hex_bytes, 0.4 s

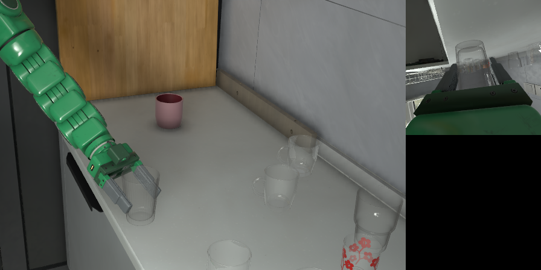R -100 619 1010, 65 50 -57, 66 -1 75, 71. Camera 674, 2 42 91, 100 -5 0

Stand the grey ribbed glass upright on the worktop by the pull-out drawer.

797A6F6347057FD75B5AE
